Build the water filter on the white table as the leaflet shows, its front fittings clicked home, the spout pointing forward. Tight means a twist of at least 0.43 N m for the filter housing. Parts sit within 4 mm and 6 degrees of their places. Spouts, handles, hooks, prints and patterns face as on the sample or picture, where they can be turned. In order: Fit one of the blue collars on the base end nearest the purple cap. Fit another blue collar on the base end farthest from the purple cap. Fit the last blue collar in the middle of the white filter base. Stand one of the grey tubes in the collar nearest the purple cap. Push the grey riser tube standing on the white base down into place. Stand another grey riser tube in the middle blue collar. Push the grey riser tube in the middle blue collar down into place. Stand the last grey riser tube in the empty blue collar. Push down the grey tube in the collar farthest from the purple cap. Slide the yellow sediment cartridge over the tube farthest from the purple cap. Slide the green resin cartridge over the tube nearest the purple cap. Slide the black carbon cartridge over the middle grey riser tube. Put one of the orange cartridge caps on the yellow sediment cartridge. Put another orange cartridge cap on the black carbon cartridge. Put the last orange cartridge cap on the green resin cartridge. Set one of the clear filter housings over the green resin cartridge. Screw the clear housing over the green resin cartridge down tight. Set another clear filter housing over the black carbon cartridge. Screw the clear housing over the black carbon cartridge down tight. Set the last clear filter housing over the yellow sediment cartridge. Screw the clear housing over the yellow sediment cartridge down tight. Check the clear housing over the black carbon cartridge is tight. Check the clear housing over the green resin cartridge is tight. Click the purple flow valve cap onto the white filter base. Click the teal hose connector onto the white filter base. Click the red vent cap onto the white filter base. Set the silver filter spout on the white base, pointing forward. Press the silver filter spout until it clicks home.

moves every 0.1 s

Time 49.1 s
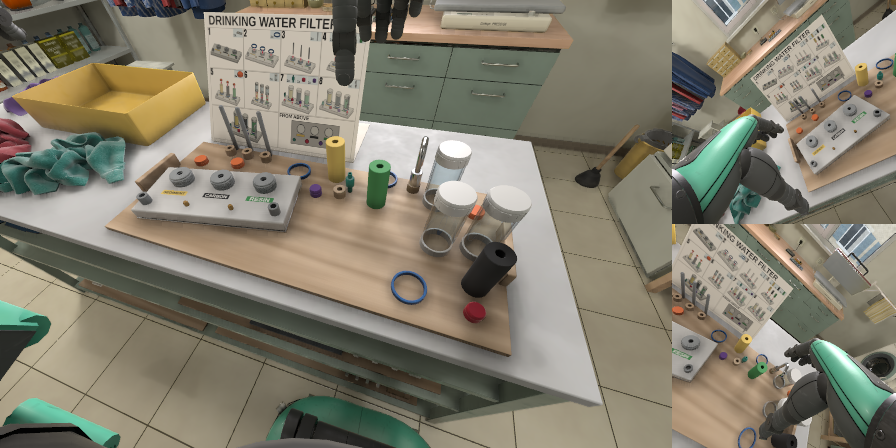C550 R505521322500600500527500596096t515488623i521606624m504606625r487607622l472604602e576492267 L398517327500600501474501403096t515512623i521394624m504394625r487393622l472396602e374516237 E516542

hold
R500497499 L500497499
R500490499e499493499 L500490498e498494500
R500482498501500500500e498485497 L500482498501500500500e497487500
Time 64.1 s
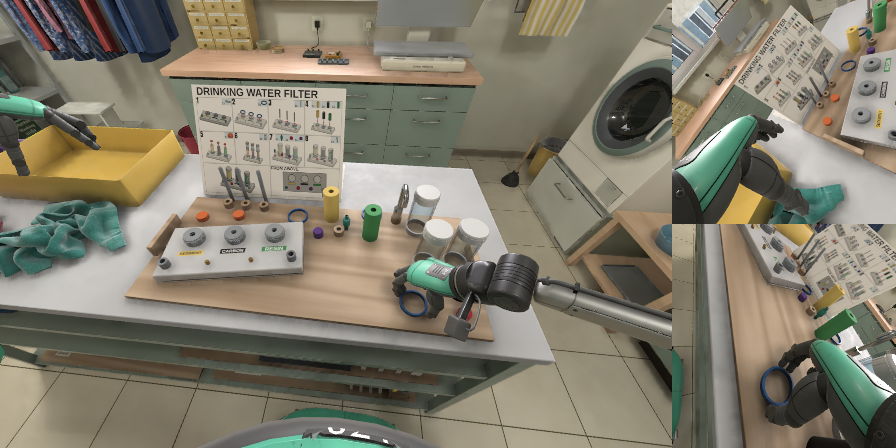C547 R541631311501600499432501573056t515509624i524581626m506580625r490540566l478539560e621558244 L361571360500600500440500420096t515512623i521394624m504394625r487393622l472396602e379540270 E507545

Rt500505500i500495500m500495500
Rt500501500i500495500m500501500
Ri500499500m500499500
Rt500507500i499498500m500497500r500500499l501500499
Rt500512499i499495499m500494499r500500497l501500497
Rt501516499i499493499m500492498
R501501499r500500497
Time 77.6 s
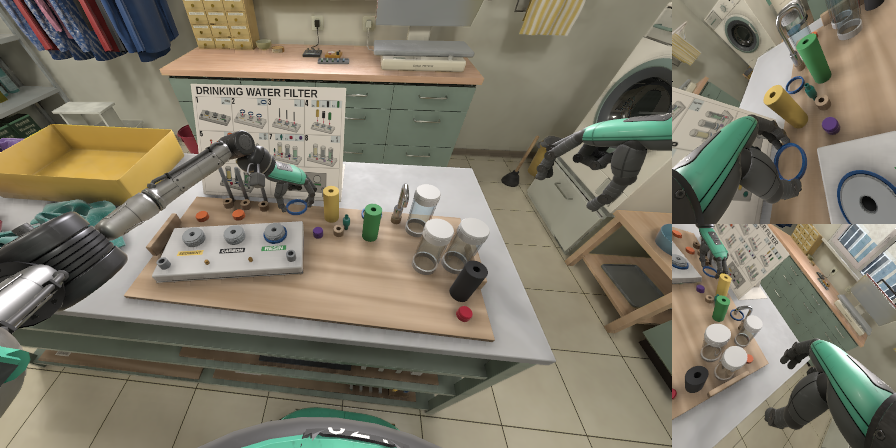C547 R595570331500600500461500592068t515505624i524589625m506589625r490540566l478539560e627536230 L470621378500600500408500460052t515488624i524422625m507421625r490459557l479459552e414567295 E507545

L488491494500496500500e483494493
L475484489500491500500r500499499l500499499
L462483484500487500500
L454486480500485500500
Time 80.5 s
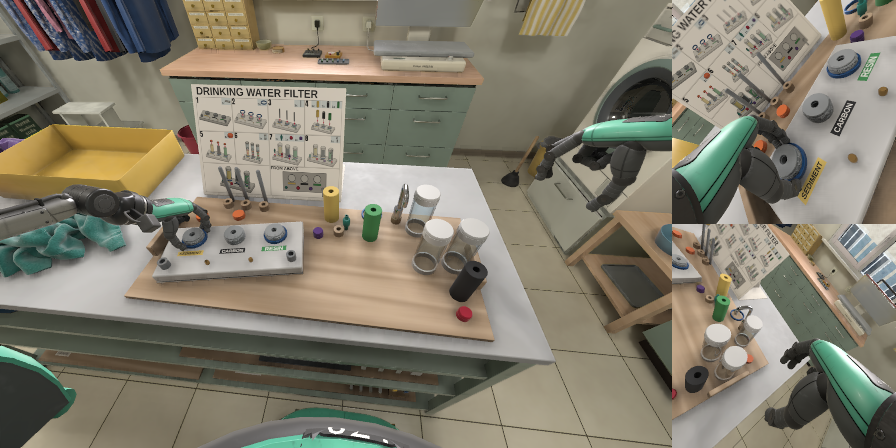C547 R595570331500600500461500592068t515505624i524589625m506589625r490540566l478539560e627536230 L409622352499600500455500410052t515488624i524422625m507421625r490458556l478458551e374543256 E507545

Lt502488499i499506499m500506499
Lt500496500i500502500m500502500r499500500
Lt499500500i501500500m500499500r500501500
Lt499501500i500499500m500498500
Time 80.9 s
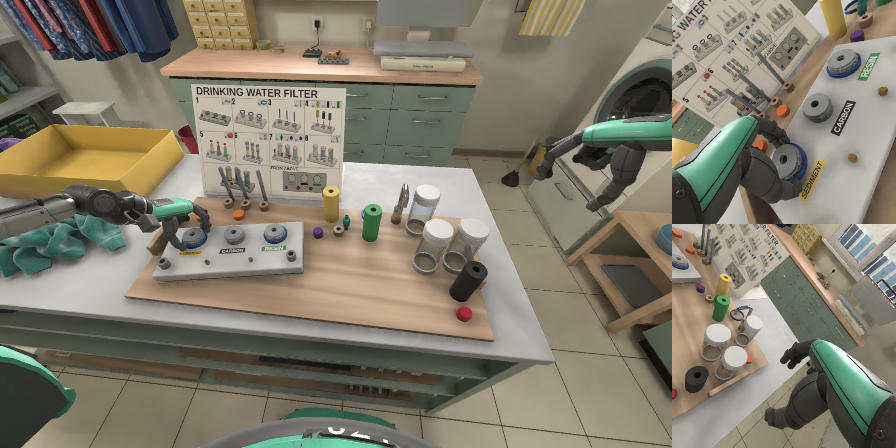C547 R595570331500600500461500592068t515505624i524589625m506589625r490540566l478539560e627536230 L409622352499600500455500410055t515490624i524421625m507420626r490458556l478458551e374543256 E507545

Lt500502500i500498500m500498500
Lt500502500i500497500m500498500
Lt500505500i500493500m500494500r500500501l500501501
Li500492500m500493500r500501502
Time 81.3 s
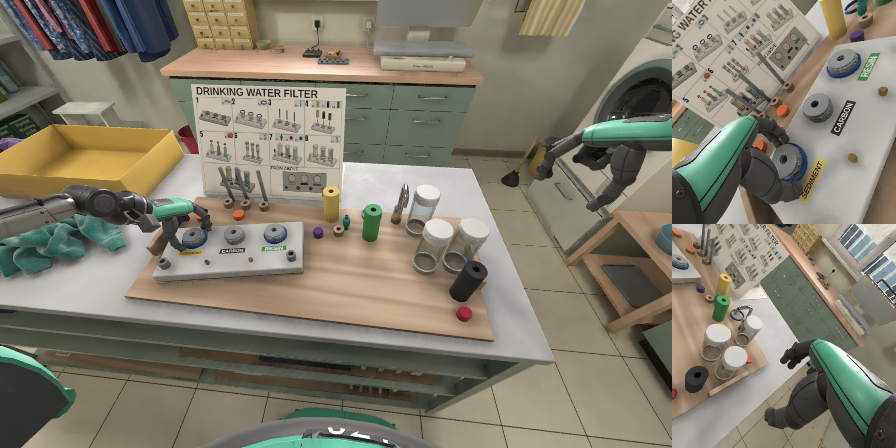C547 R595570331500600500461500592068t515505624i524589625m506589625r490540566l478539560e627536230 L409622352499600500455500410063t515493624i524416626m507416626r490458557l478459551e374543256 E507545

Lt500503500r500501506l501502505
Lr500501505l501501504
L500497500i499500500l501502504
L500485500r500500502l501502503
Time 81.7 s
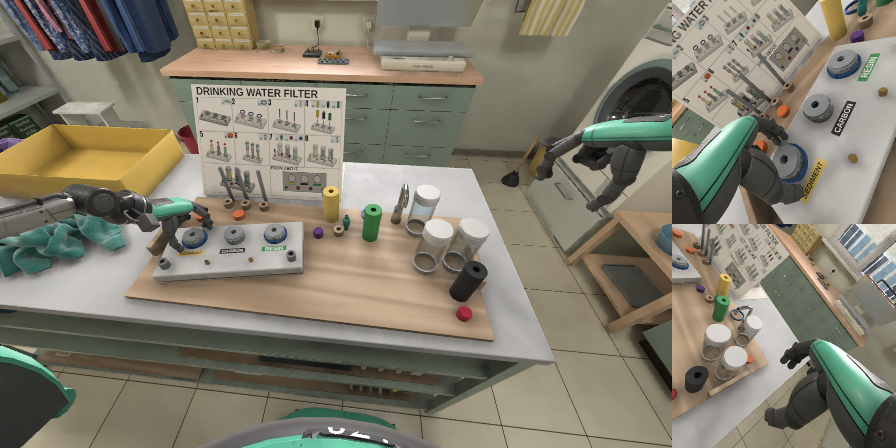C547 R595570331500600500461500592068t515505624i524589625m506589625r490540566l478539560e627536230 L409621352499600500455500410069t515495624i524412625m507412625r490459562l479461556e374543256 E507545

L502471500t500499500r500500502l500501503
L514466503500501500500r500500502l500500502
L528467506500503500500r500500502
L540474510500504500500r500500502l500499501
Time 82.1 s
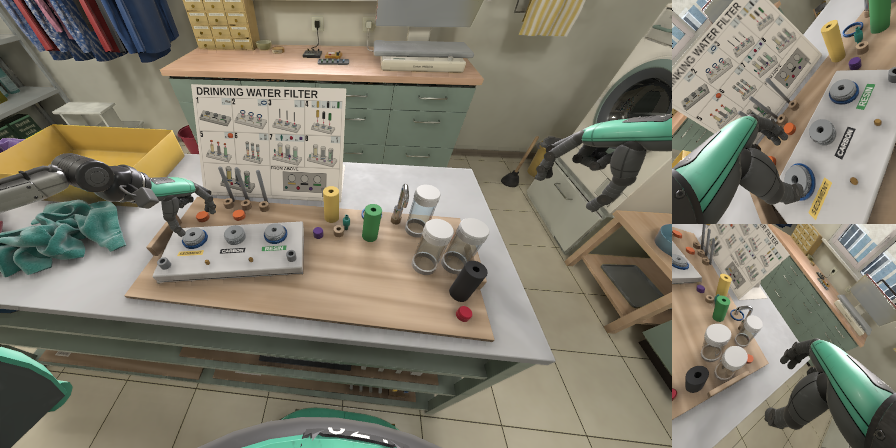C547 R595570331500600500461500592068t515505624i524589625m506589625r490540566l478539560e627536230 L417607354499600501453500412068t515495624i523412626m507412625r490459564l479462558e374541256 E507545

L548481512500504500500e509519521
L552487513500504500500
L553489513500505500500
L553492512500505500500
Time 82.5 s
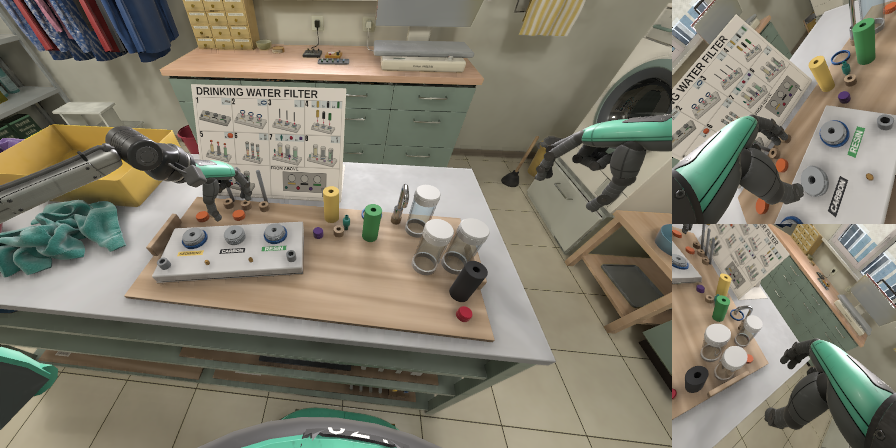C547 R595570331500600500461500592068t515505624i524589625m506589625r490540566l478539560e627536230 L440602360500600500447500415068t515495624i523412626m507412625r490459565l478461559e380551267 E507545

L553493512500504500500
L553494513500504500500
L553495513500504500500
L553495513501504500500
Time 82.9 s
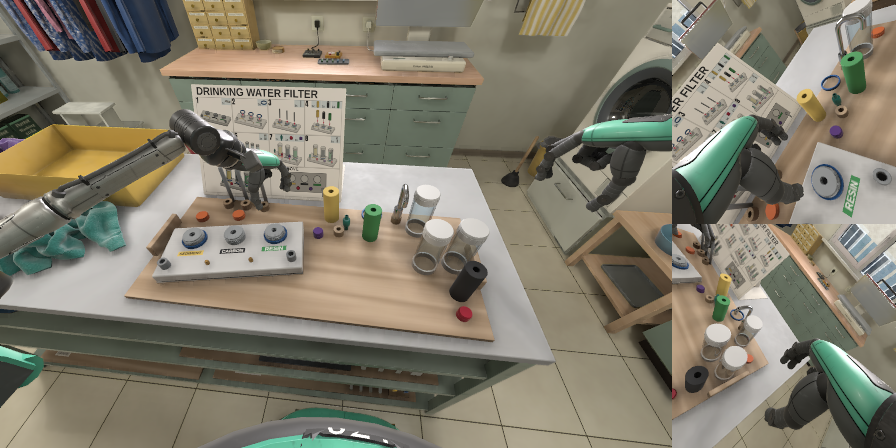C547 R595570331500600500461500592068t515505624i524589625m506589625r490540566l478539560e627536230 L463599365499600499442499418068t515495624i523412626m507412625r490459565l478461559e392560281 E507545

L553496512501504500500e534508530
L553498512500504500500
L553500512500504499500
L554503513501504499500
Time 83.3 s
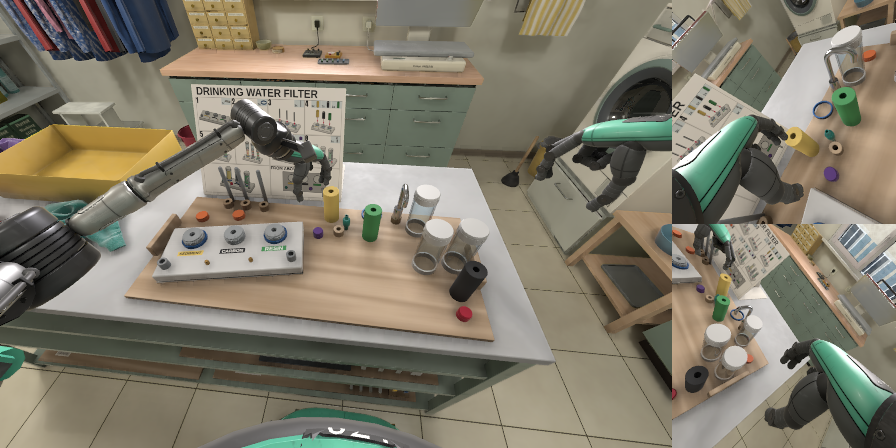C547 R595570331500600500461500592068t515505624i524589625m506589625r490540566l478539560e627536230 L486599371500600499437499422068t515495624i523412626m507412625r490459565l478461559e408563294 E507545

L553505513501504500500
L552509512501504500500
L551513512501504500500
L549521512500504499500
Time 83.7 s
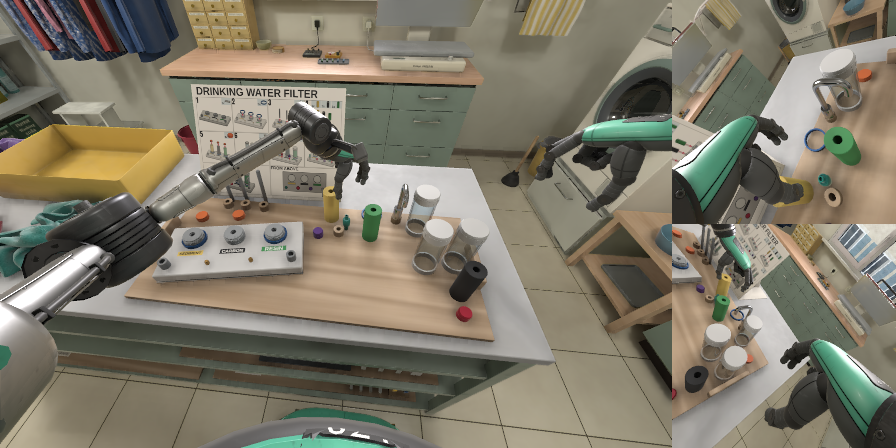C547 R595570331500600500461500592068t515505624i524589625m506589625r490540566l478539560e627536230 L509604376499600499432499426068t515495624i523412626m507412625r490459565l478461559e428564302 E507545

L544528511500504499500
L534535508501504500500
L523538506501503500500
L512535504501502499500
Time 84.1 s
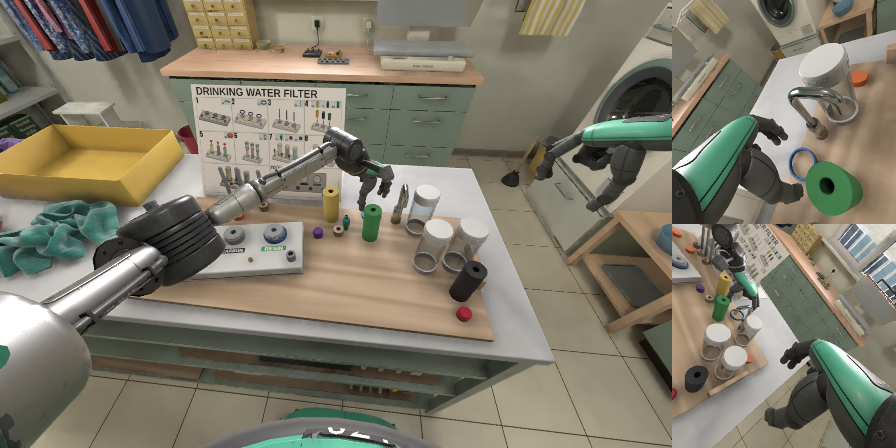C547 R595570331500600500461500592068t515505624i524589625m506589625r490540566l478539560e627536230 L522619379499600499428498430068t515495624i523412626m507412625r490459565l478461559e446566303 E507545

L504527502501502499500
L500515500
hold
hold
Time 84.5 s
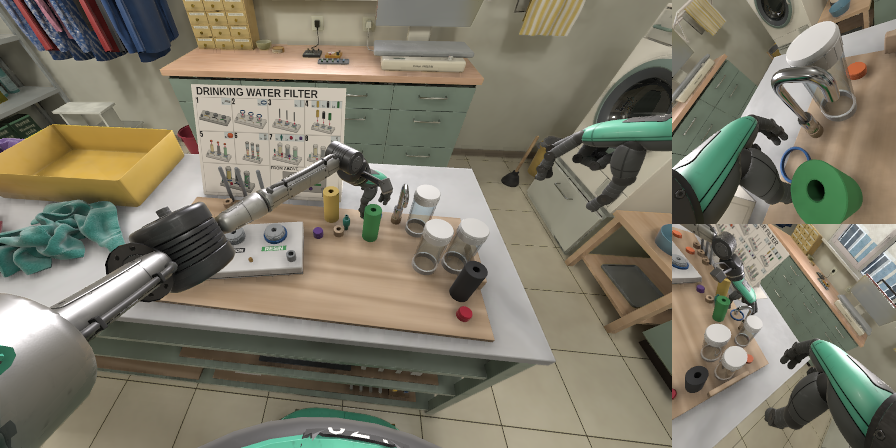C547 R595570331500600500461500592068t515505624i524589625m506589625r490540566l478539560e627536230 L523624380499600499427499431068t515495624i523412626m507412625r490459565l478461559e449568302 E507545

hold
hold
L499506501
L499513502
L500515501
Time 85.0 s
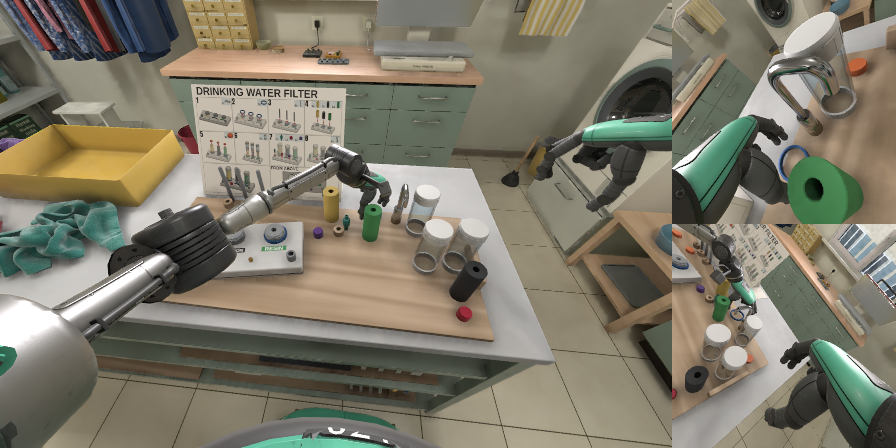C547 R595570331500600500461500592068t515505624i524589625m506589625r490540566l478539560e627536230 L523627380499600499427499431068t515495624i523412626m507412625r490459565l478461559e450569301 E507545

L501513500
L500508500
hold
hold
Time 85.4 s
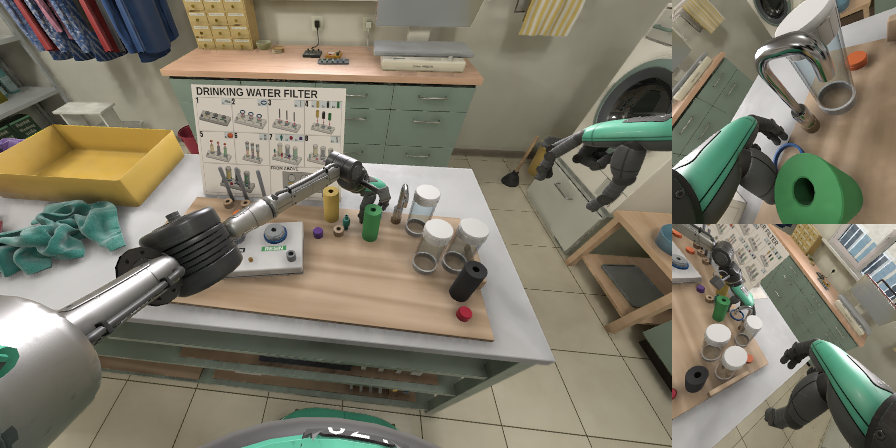C547 R595570331500600500461500592068t515505624i524589625m506589625r490540566l478539560e627536230 L523630380499600499427499431068t515495624i523412626m507412625r490459565l478461559e452569301 E507545

Lt500497500i500502500m500503500
Lt500495500i500504500m500505500
Li500504500m500505500
Lt500495500i500504500m500505500
Lt500495500i500505500m500505500
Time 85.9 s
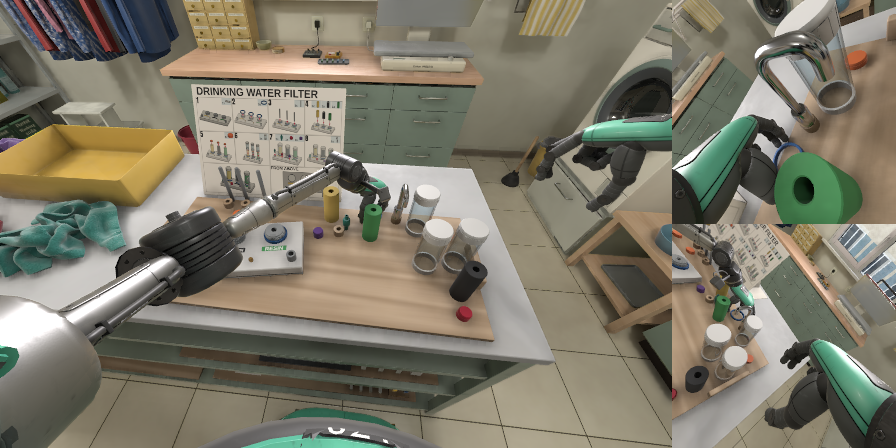C547 R595570331500600500461500592068t515505624i524589625m506589625r490540566l478539560e627536230 L523630380499600499427499431062t515493624i523416625m507417626r490459565l478461559e452569301 E507545

Lt500495500m500505500
Lt500494500i501500500m500505500
Lm500505500
Lt500498500m500501500
Lt500493500i500504500m500503499
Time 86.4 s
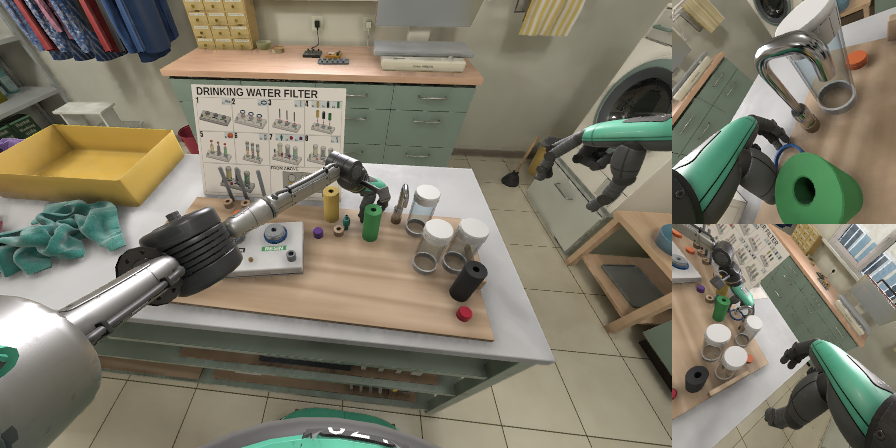C547 R595570331500600500461500592068t515505624i524589625m506589625r490540566l478539560e627536230 L523630380499600499427499431058t515492624i524417626m507422626r490459565l478461559e452569301 E507545

Lt501487499i499507499m500505498r500500497l501500497
Lt501483499i499508499m500507498
L500499499t501484499
L500491499t500485499i500508500m500510498r500500497l501500498e493496502
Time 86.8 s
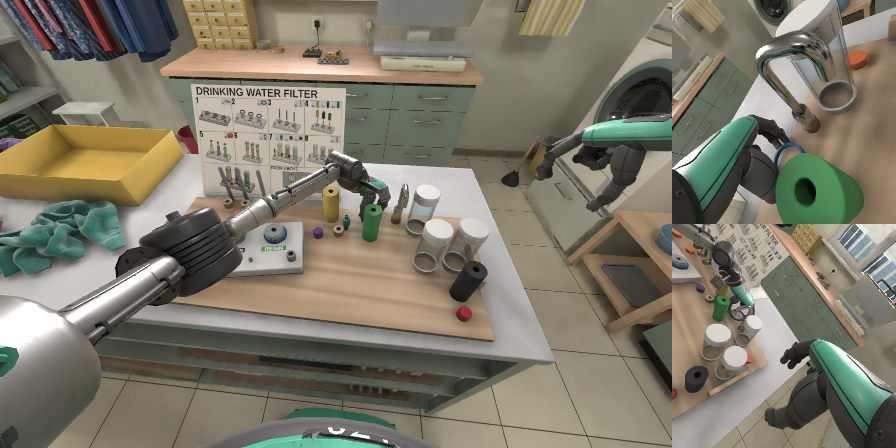C547 R595570331500600500461500592068t515505624i524589625m506589625r490540566l478539560e627536230 L523630380499600499428499431053t516488624i523419625m507421625r490459563l479461556e452569301 E507545

L500482499m499512498l500500498
L499477500r500500497l500500498
L499479499r500500497l500500498
L500487500
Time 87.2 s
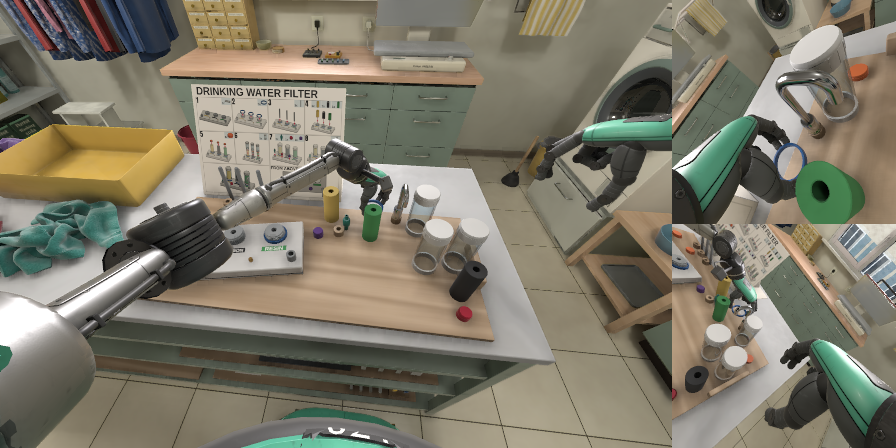C547 R595570331500600500461500592068t515505624i524589625m506589625r490540566l478539560e627536230 L523622380499600500427499431052t516489624i523422626m506422626r491460560l479461554e448567303 E507545

L500495500i500504499m500510497r500499497l500499498
L500499500
hold
Lr499499499l500499499
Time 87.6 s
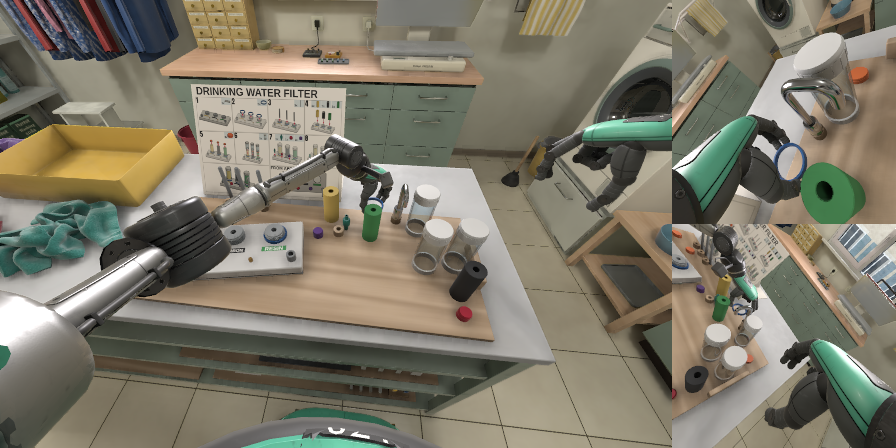C547 R595570331500600500461500592068t515505624i524589625m506589625r490540566l478539560e627536230 L523621380499600499427499431052t516489624i524422625m506422625r491459557l479460552e448567303 E507545

hold
L499492499500499500500
L497478499500498500500
L489466497500497500500
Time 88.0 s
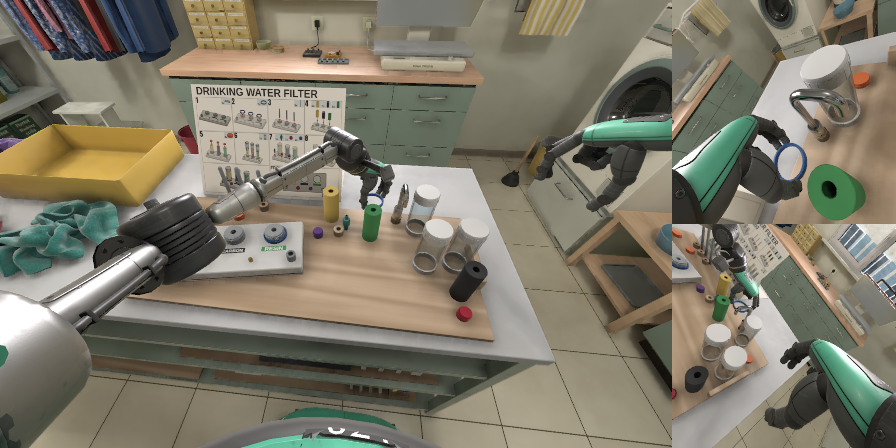C547 R595570331500600500461500592068t515505624i524589625m506589625r490540566l478539560e627536230 L522615380499600500429499430052t516489624i524422625m506422625r490458556l478459551e446566303 E507545

L478460494500496500500
L468463490500495500500
L460472488500495500500t499485499r500499499l500499499e457495496
L455481487499495500500
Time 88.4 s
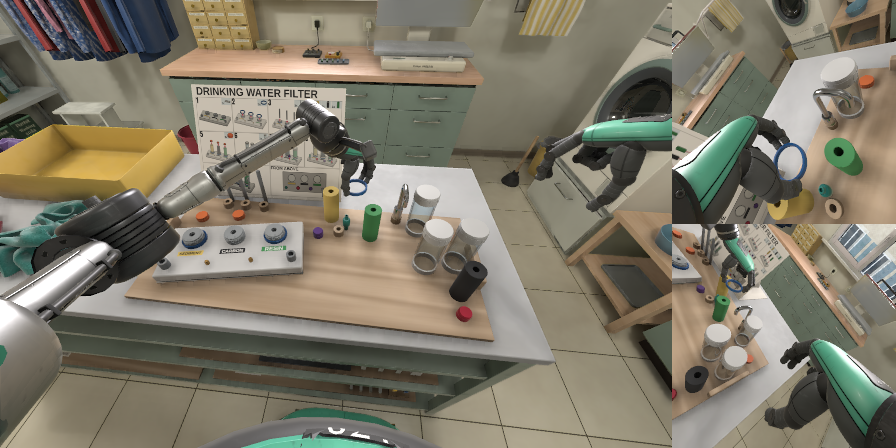C547 R595570331500600500461500592068t515505624i524589625m506589625r490540566l478539560e627536230 L507601376500600501434500425052t515489624i524422625m506422625r490458556l478458551e431564303 E507545

L452487486499496500500
L451493485499496500500
L450497485499495500500
L450500485499495500500
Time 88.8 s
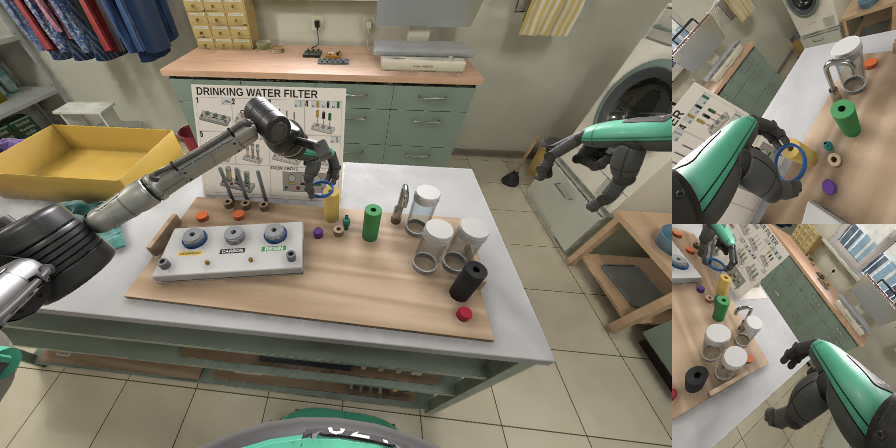C547 R595570331500600500461500592068t515505624i524589625m506589625r490540566l478539560e627536230 L486598369500600500440500420052t515489625i524422625m506422625r490457556l478458551e412564296 E507545

L450502486499496500500
L450504486499496501500
L450505485499496501500e463489472
L451507485499495500500e465486470
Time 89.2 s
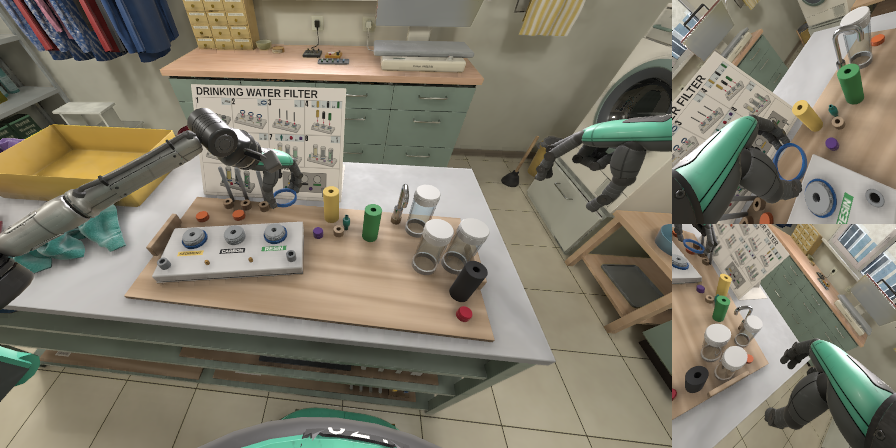C547 R595570331500600500461500592068t515505624i524589625m506589625r490540566l478539560e627536230 L465599363500600500445500416052t515489625i524422625m506422625r490457556l478458551e395561284 E507545

L452509486499495500500
L452510486500496500500
L453513486500496500500
L457518487499495500500
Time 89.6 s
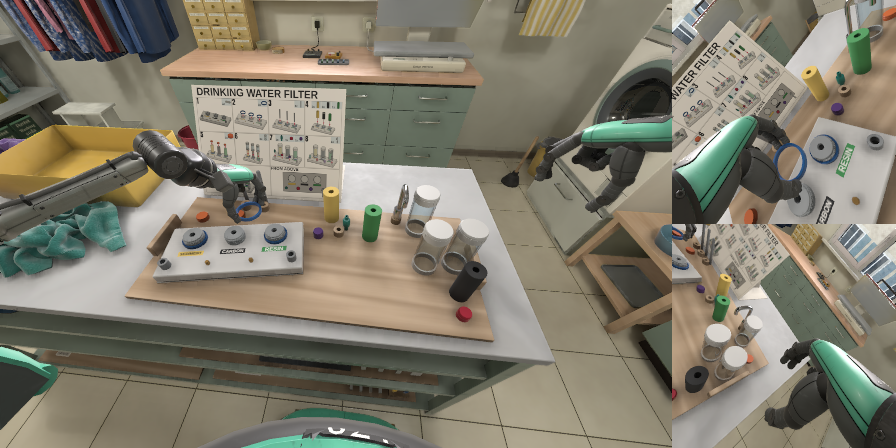C547 R595570331500600500461500592068t515505624i524589625m506589625r490540566l478539560e627536230 L444605357500600500451500413052t515489625i524422625m506422625r490457556l478458551e382554270 E507545

L463522489499496500500
L473523493499497500500
L485522496500497500500
L494516498
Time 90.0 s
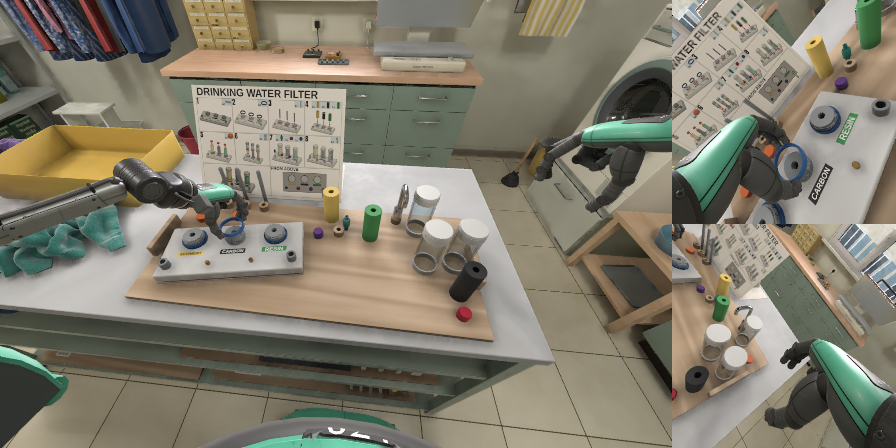C547 R595570331500600500461500592068t515505624i524589625m506589625r490540566l478539560e627536230 L434614354500600500455500410052t515489625i524422625m506422625r490457556l478458551e378551263 E507545

L498507499
L500501500
hold
hold
L500504500
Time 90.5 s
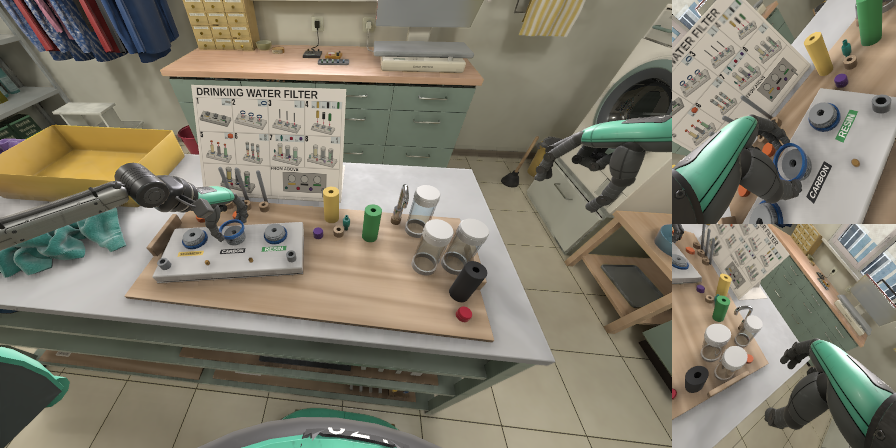C547 R595570331500600500461500592068t515505624i524589625m506589625r490540566l478539560e627536230 L434615354500600500455500410052t515489625i524422625m506422625r490457556l478458551e378551263 E507545

L500508501
L500510501
L500510500
L500511499
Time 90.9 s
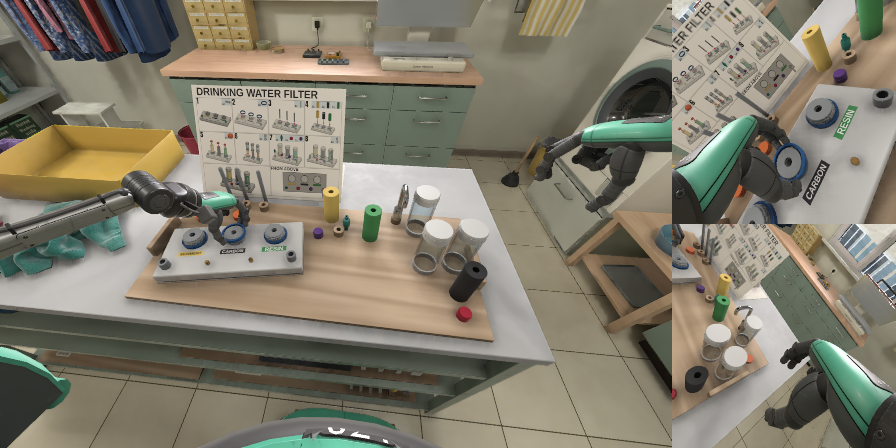C547 R595570331500600500461500592068t515505624i524589625m506589625r490540566l478539560e627536230 L434620354500600500455500410052t515489625i524422625m506422625r490457556l478458551e378553263 E507545

L500512499
hold
L500502500
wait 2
Lt500488499i499503500m500507499
Lt500496500i500501500m500503500
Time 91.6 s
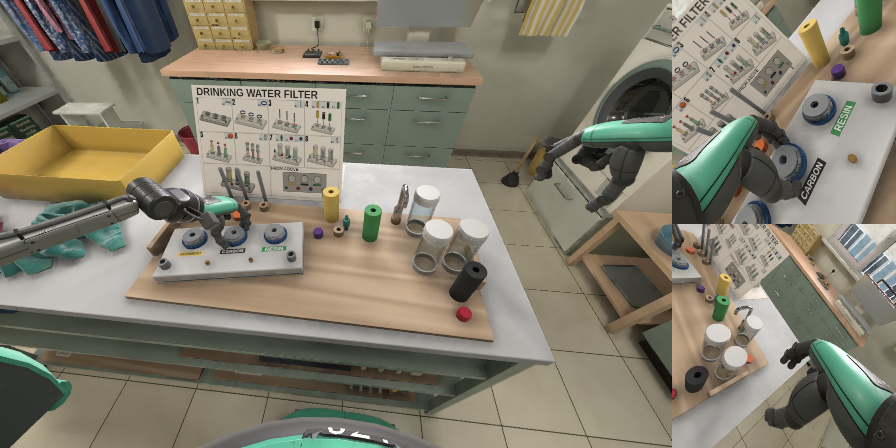C547 R595570331500600500461500592068t515505624i524589625m506589625r490540566l478539560e627536230 L434622354500600500455500410053t515489625i523422625m506422625r490457556l478458551e379554263 E507545

Lt500501500i500499500m500499500
Lt500501500i500499500m500499500
Lt500502500i500498500m500498500
Lt500502500i500497500m500497500
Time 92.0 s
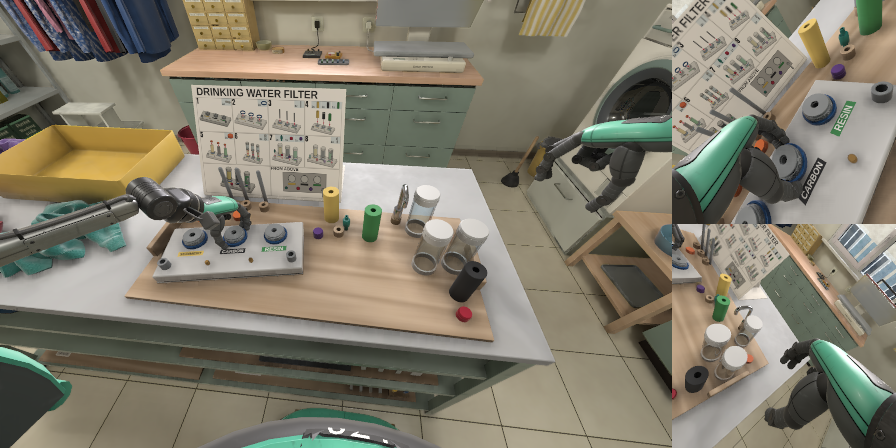C547 R595570331500600500461500592068t515505624i524589625m506589625r490540566l478539560e627536230 L434622354500600500455500410056t515492625i523421625m506421625r490457556l478458551e379554263 E507545

Lt500505500i500493500m500492500r500501502l500501501
Li500493500m500489500l501503503
Lt500502500i500494500m500490500r500500505l500501504
Lm500493499r500501504l501502504
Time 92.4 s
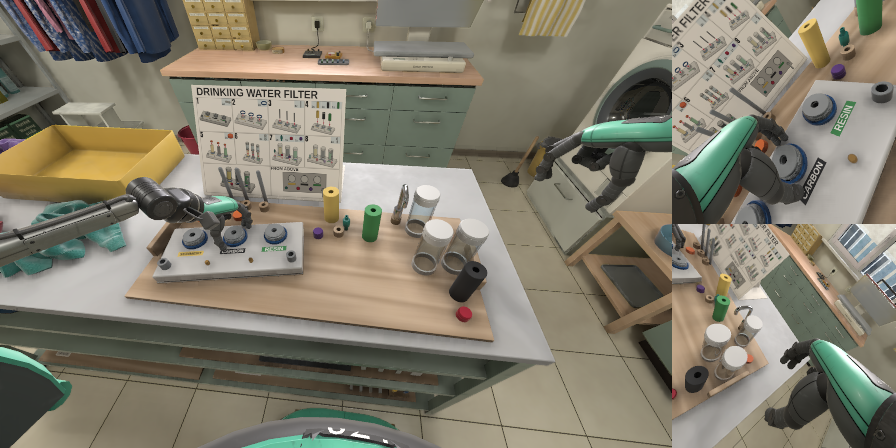C547 R595570331500600500461500592068t515505624i524589625m506589625r490540566l478539560e627536230 L434622354500600500455500410069t515496625i523413625m506411625r490458558l478460553e379554263 E507545

L500497500r500501507l501501506
L500485501t500499500m500501500l501501504
L500474501m500503501r500501504l500500503
L500480499m500504501
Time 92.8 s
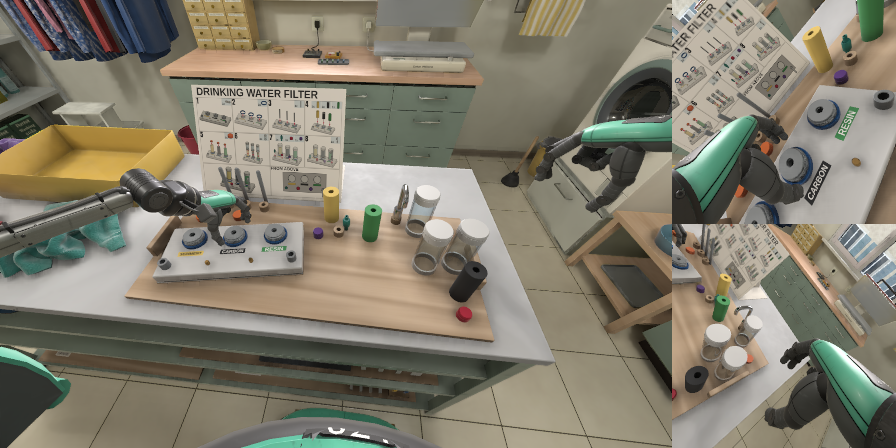C547 R595570331500600500461500592068t515505624i524589625m506589625r490540566l478539560e627536230 L434617354500600500455500410070t515495625i523412625m506409625r490459565l479461558e378552263 E507545

L500492499l500500501
hold
hold
hold
Lt500502500i499497501m500505498
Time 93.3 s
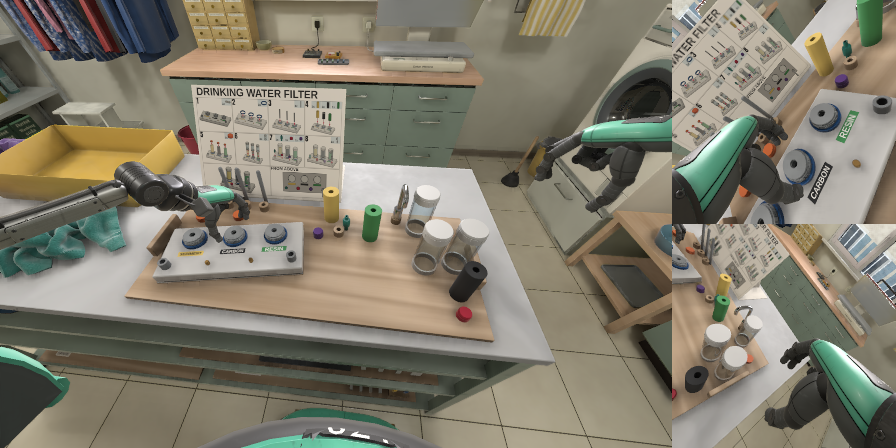C547 R595570331500600500461500592068t515505624i524589625m506589625r490540566l478539560e627536230 L434615354500600500455500410068t515495625i523412625m506412626r490460566l478461559e378551263 E507545

Lt501507500i497491501m499522490
Lt501513500i494486500m499537472
Lt500515499i493487498m500537460
Lm501522461
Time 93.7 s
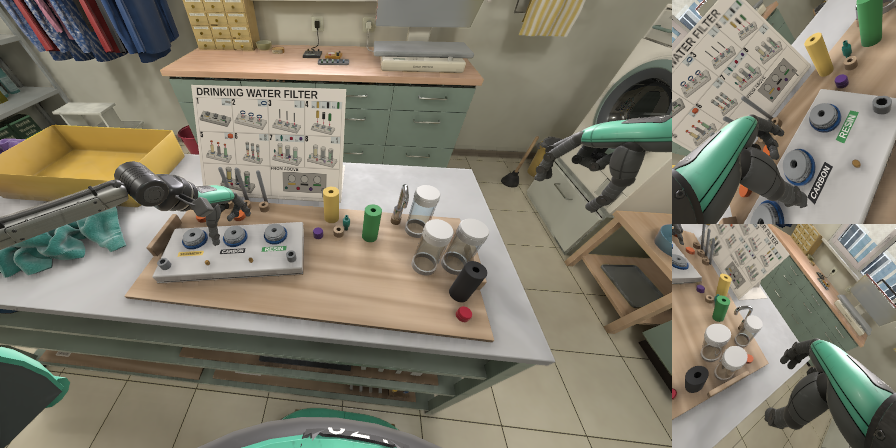C547 R595570331500600500461500592068t515505624i524589625m506589625r490540566l478539560e627536230 L434615354500600500455500410070t515507624i518398625m505448599r490460566l478461559e378551263 E507545

Lm501508476
Lm501501491
Lt500501500m500500497
L500498501t500494501i499502501
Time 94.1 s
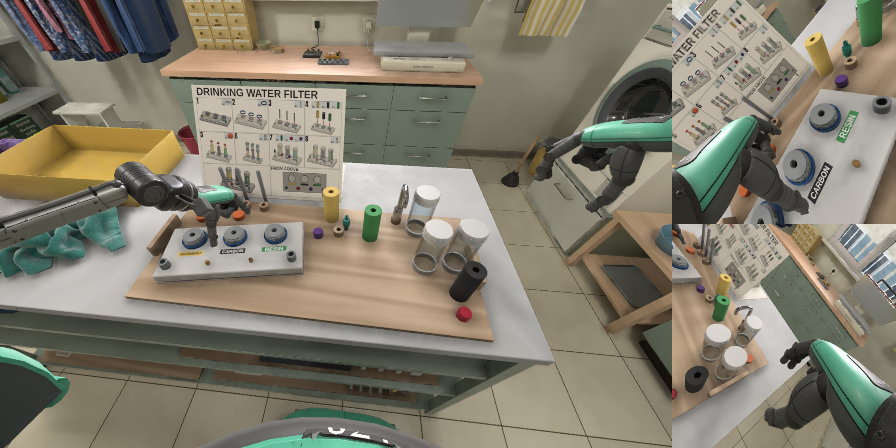C547 R595570331500600500461500592068t515505624i524589625m506589625r490540566l478539560e627536230 L434615354500600500455500410071t515511623i516395624m506456576r490460566l478461559e378551263 E507545

L501487504500498500500t500488501i499508501
L503474509500497500500t500485501i499511501
L506468519500496500500t500488500i500513500
L508468529500496501500t500488500i500513500
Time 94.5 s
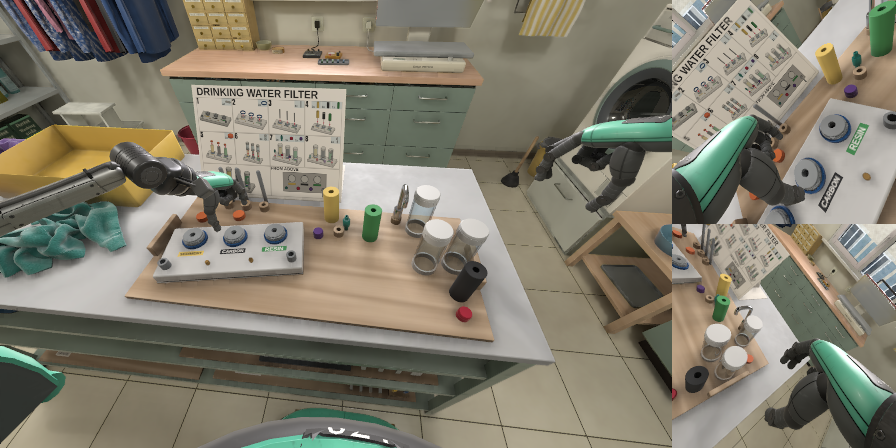C547 R595570331500600500461500592068t515505624i524589625m506589625r490540566l478539560e627536230 L435606359500600500459500409051t515497624i515407625m506456575r490460566l478461559e379552266 E507545

L511472537500496501500t500486500i500513500e520512532
L512477541500495500500t500486500i500513500e524510536
L513481543500495500500t500488500i500513500
L513484543500495500500t500491500i500512500
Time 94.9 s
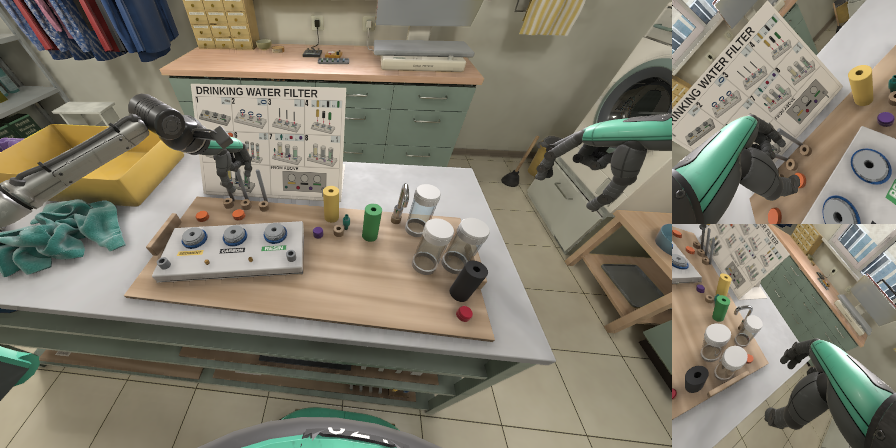C547 R595570331500600500461500592068t515505624i524589625m506589625r490540566l478539560e627536230 L440595375500600499465499406027t515481624i515423625m506456575r490460566l478461559e390556280 E507545

L512490540501496500500t500496500i500507500
L511497535501496500500i501504499m500500499
L507505525501497501500i500501500
L504511514501498501500
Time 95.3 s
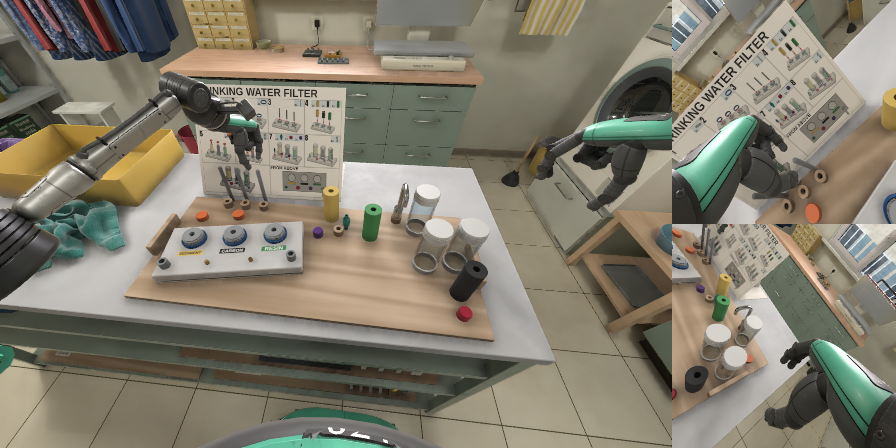C547 R595569331500600500461500592068t515505624i524589625m506589625r490540566l478539560e627536230 L445593390500600499470499404019t515477624i515430625m506456574r490460566l478461559e402557292 E507545

L501509506501498500500t501495499i500505500l501500499
Lt500498500i500501500l501500500
Lt500497500i500502500
Lt501493499i501506499m500500499r500500499l500500499
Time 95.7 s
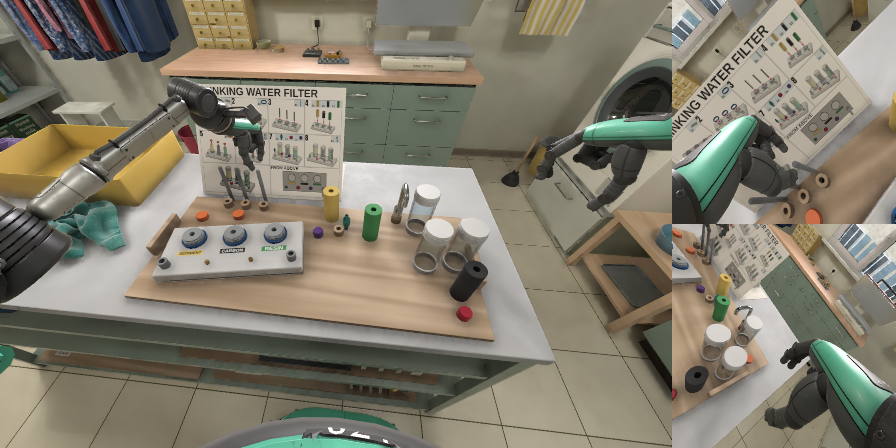C547 R595569331500600500461500592068t515505624i524589625m506589625r490540566l478539560e627536230 L445595392500600499472499404016t515475624i515432625m506456574r490460566l479461559e403558293 E507545

Lt500499500i500501500m500500501r500500501l500500501
Lt500495499i500505499m500500499r500500499l500500499
Lt499503501i499497501m500500501r500500501l500500501
hold
hold
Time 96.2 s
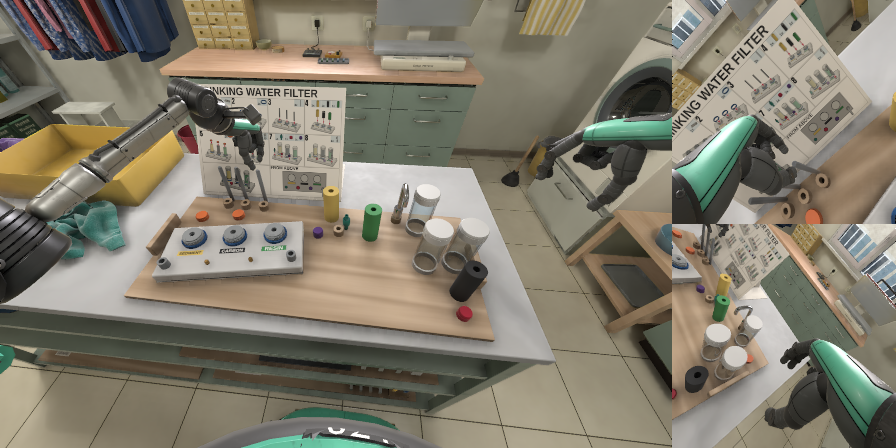C547 R595569331500600500461500592068t515505624i524589625m506589625r490540566l478539560e627536230 L445595392500600499472499404013t515473624i515433626m506456574r490460566l479461559e403558293 E507545

hold
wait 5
L500506500
L500513500500501500500
L500516499
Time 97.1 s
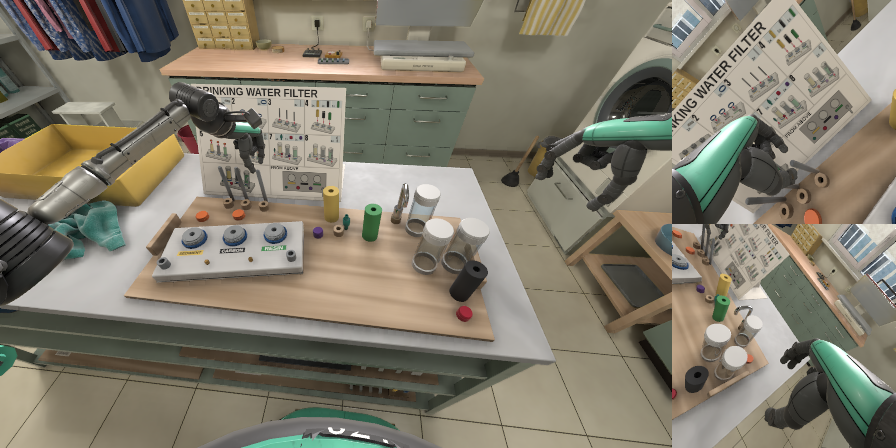C547 R595569331500600500461500592068t515505624i524589625m506589625r490540566l478539560e627536230 L445598392500600499471499404014t515473625i515432626m506456574r490460566l479461560e403559292 E507545

L500515500
L500514500
L500513500
L500508499
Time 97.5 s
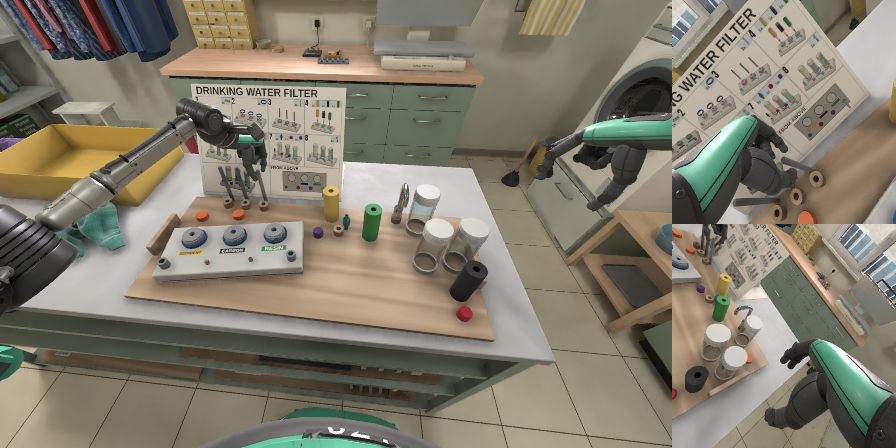C547 R595569331500600500461500592068t515505624i524589625m506589625r490540566l478539560e627536230 L445604392500600499471499404014t515473625i515432626m506456574r490460566l479461560e404561292 E507545

hold
hold
Lt500496500i500504500
Lt500493500i500506500
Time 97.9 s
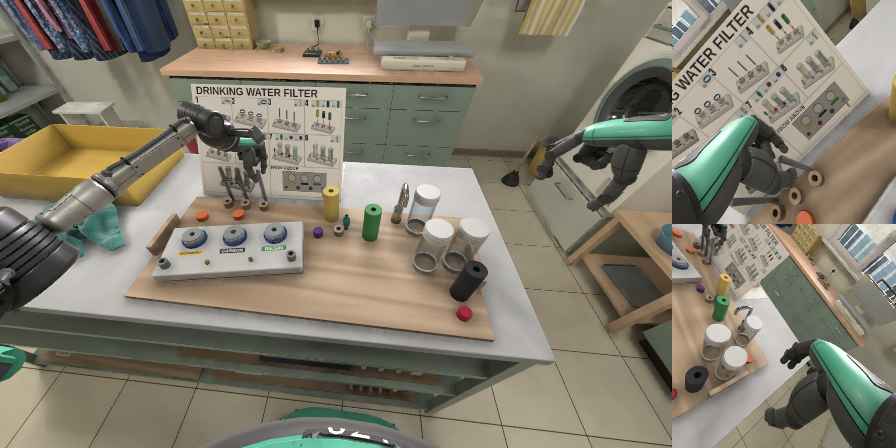C547 R595569331500600500461500592068t515505624i524589625m506589625r490540566l478539560e627536230 L445605392500600499471499404012t515472625i515434626m506456574r490460566l479461560e404561292 E507545

Li500506500
Lt500494500i500506500
Lt500495500i501506500
Lt500495500i501506500
